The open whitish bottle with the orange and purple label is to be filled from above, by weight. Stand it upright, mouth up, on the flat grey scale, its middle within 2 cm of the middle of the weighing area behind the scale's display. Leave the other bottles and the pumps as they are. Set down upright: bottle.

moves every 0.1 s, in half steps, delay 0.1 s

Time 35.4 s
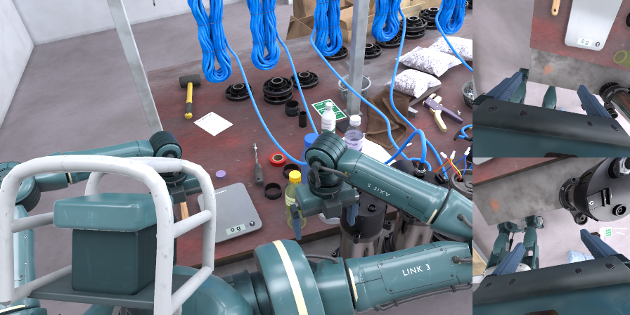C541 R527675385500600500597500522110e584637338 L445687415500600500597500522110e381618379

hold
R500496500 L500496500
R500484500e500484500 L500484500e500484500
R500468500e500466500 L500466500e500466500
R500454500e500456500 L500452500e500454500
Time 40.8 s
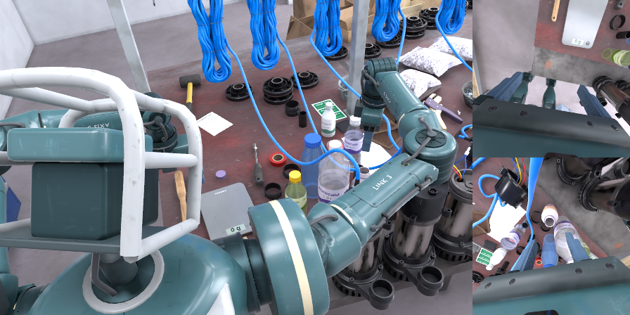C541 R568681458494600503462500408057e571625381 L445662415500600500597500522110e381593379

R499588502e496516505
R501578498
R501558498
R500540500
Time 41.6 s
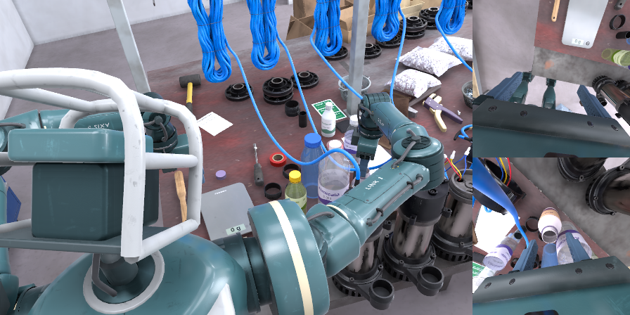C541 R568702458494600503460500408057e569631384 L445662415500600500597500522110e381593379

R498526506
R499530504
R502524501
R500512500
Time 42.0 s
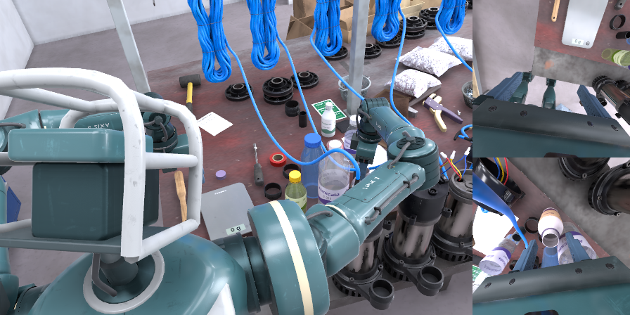C541 R568707459494600503460500408057e567632385 L445662415500600500597500522110e381593379

hold
hold
R500500500500500500470
hold
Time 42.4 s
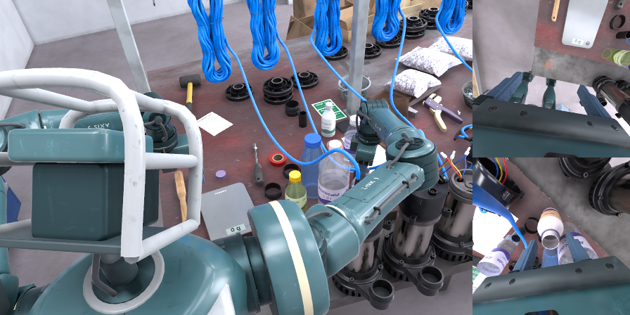C541 R568708459494600503460500408050e567633385 L445662415500600500597500522110e381593379

hold
hold
hold
hold
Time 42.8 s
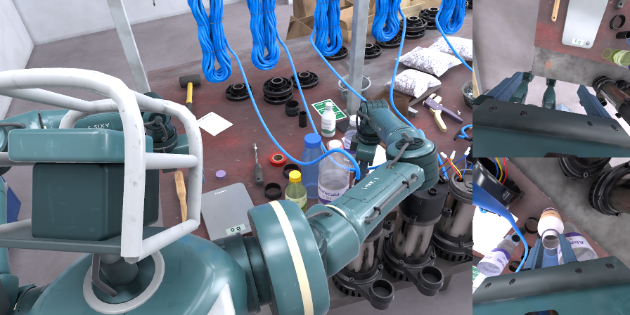C541 R568708459494600503460500408031e567633385 L445662415500600500597500522110e381593379

hold
R500500500500500500494
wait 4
R500482500
R502458501
R503430502
R503412502
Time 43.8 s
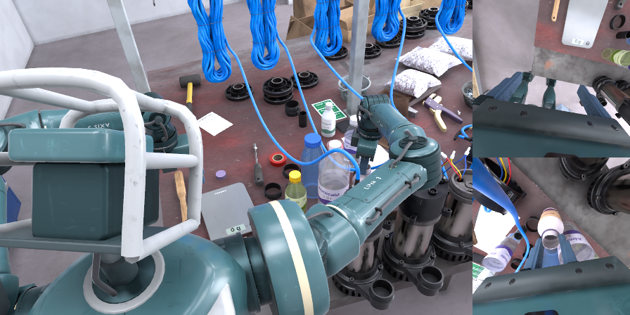C541 R568702459494600503460500408031e568631385 L445662415500600500597500522110e381593379

R506398502
R508392503
R506390505
R505390506
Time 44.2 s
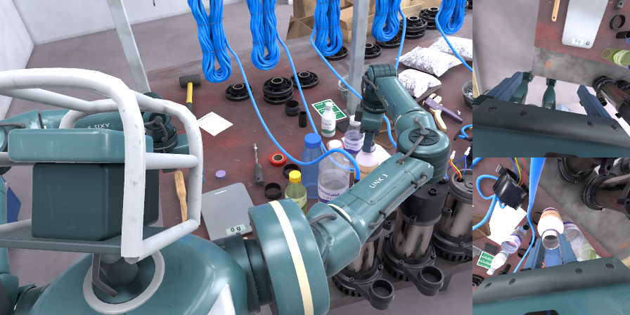C541 R570677460493600503461500408031e569624383 L445662415500600500597500522110e381593379

R502390507500502500500
R498388509e479452517
R494388511e471450525
R486388512
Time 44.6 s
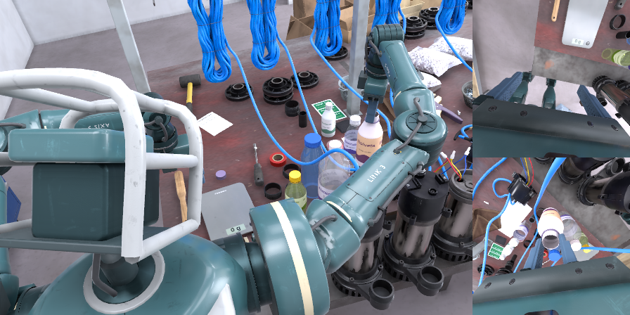C541 R570656461493600503460500408031e566618385 L445662415500600500597500522110e381593379

R471398515
R453404519
R430426522
R411450525
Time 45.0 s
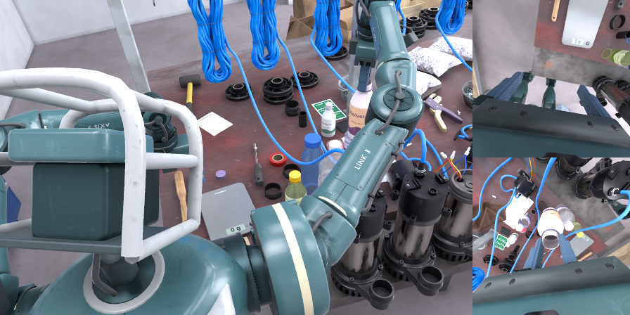C541 R560633465493600503460500408031e554606394 L445662415500600500597500522110e381593379

R398478525
R392500523
R391520520
R394532517
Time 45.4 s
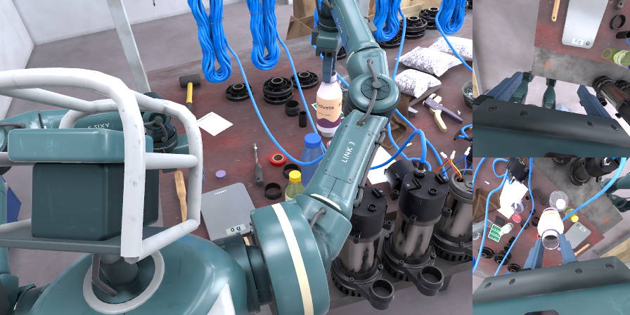C541 R540631469494600503460500408031e549604397 L445662415500600500597500522110e381593379

R399546510
R404556504
R407564499
R408566498e487522513
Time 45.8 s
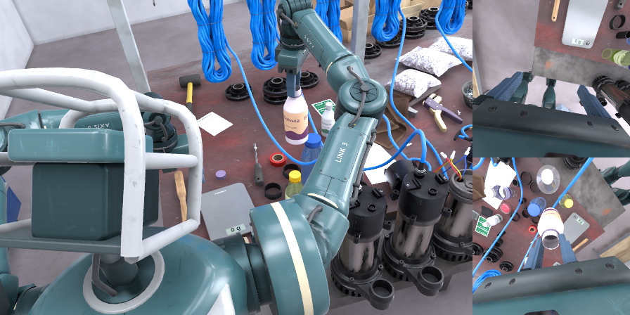C541 R517643471494600503460500408031e545610402 L445662415500600500597500522110e381593379

R410566496e482518514
R408566495
R407566497
R407564497
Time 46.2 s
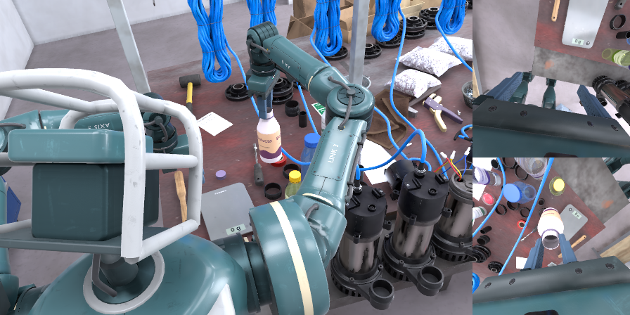C541 R497658470494600503460500408031e539614405 L445662415500600500597500522110e381593379

R410564499502500501500
R413566499
R416572498
R420576499
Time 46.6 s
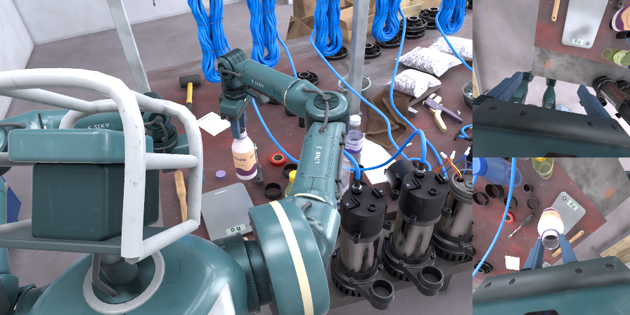C541 R478672470494600503460500408031e529620410 L445662415500600500597500522110e381593379

R427584500
R437590500
R454590500
R470584500
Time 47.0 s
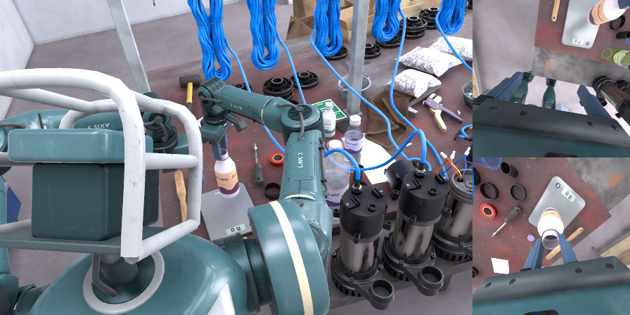C541 R465691470494600503460500408031e518629413 L445662415500600500597500522110e381593379

R484564498502498501500
R494544498
R500522500
R500508500
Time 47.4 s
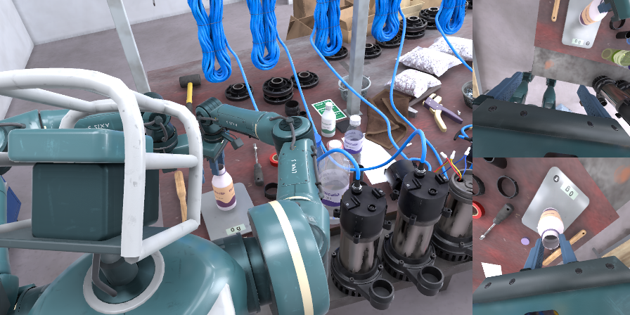C541 R463701469494600503460501408031e516634413 L445662415500600500597500522110e381593379

hold
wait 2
R500504500
R500508500
R500512500
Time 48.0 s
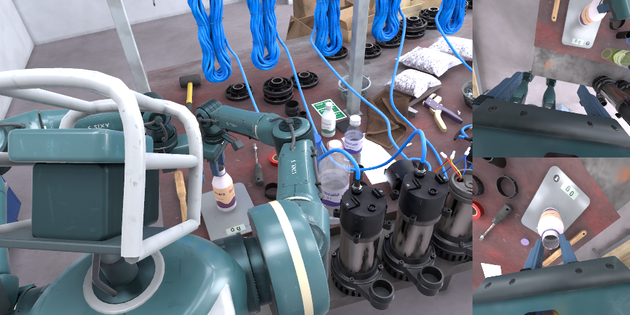C541 R462702469494600503460501408031e515634413 L445662415500600500597500522110e381593379

R500512500
R500512500
R500512500
R500500500
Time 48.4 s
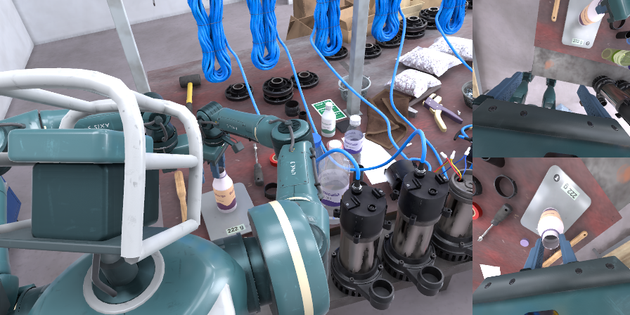C541 R462703470494600503460501408031e515635412 L445662415500600500597500522110e381593379

hold
hold
hold
hold
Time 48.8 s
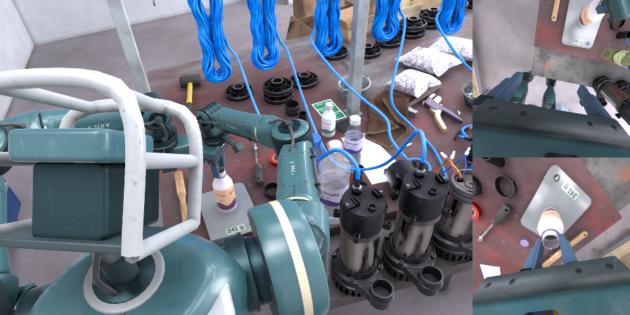C541 R462703470494600503460501408031e515635412 L445662415500600500597500522110e381593379

hold
R500500500499500502520
hold
hold
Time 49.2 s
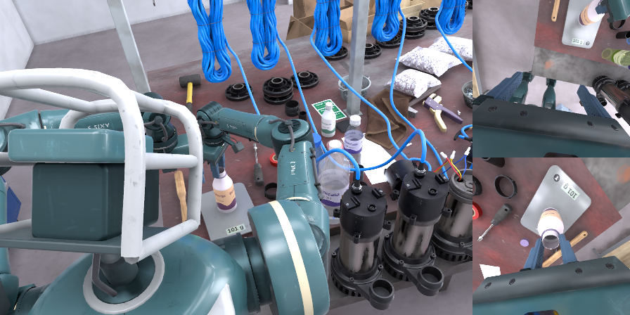C541 R462703469493600503460500408031e515635412 L445662415500600500597500522110e381593379

hold
hold
hold
R500490500500500500520
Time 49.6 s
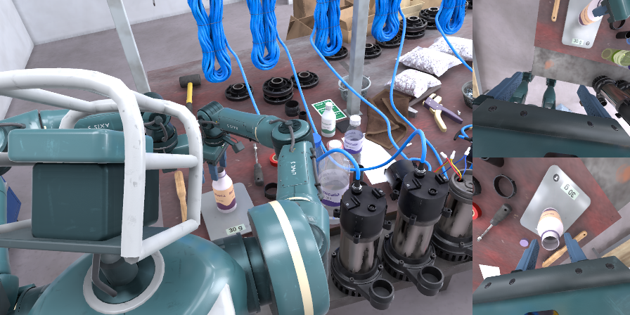C541 R462703469493600503460500408051e515635412 L445662415500600500597500522110e381593379

R500474500
R500454500500500500530
R500436500
R501420496500500500522
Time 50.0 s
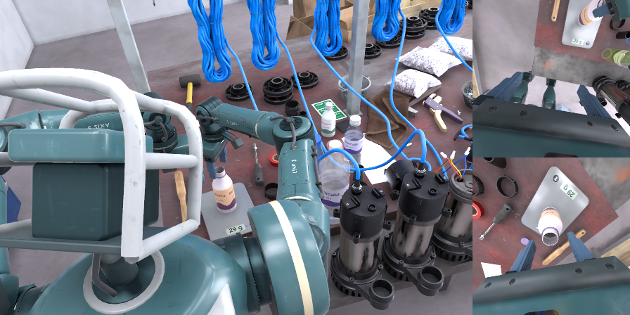C541 R462698469493600503461500408068e516633413 L445662415500600500597500522110e381593379

R505412486
R509416475500500500514
R512430464
R511448463498502499511
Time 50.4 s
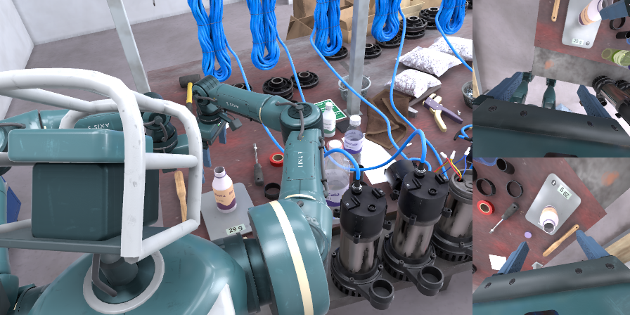C541 R464679465493600503461500408100e523623412 L445662415500600500597500522110e381593379

R509464472
R506480482
hold
hold
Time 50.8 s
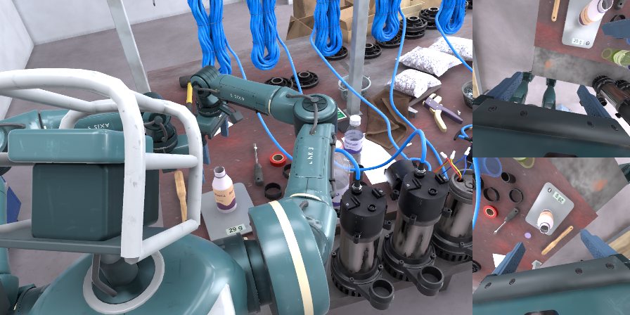C541 R466672460494600503460500408110e527620411 L445662415500600500597500522110e381593379

hold
R498500499
hold
hold
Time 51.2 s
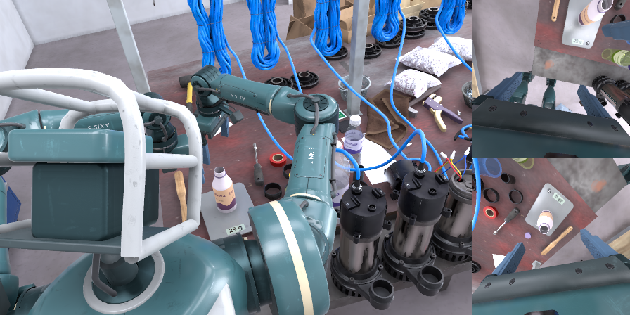C541 R466672460494600503460500408110e527620410 L445662415500600500597500522110e381593379

hold
hold
hold
hold
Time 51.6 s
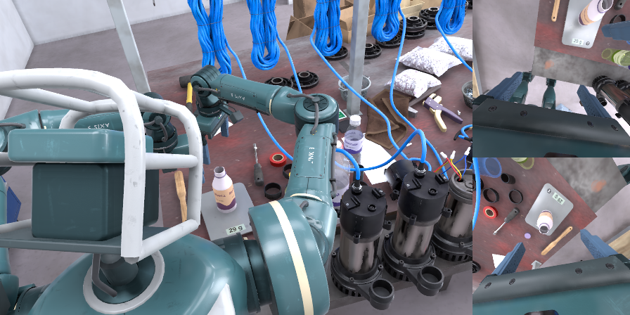C541 R466672460494600503460500408110e527620410 L445662415500600500597500522110e381593379

done
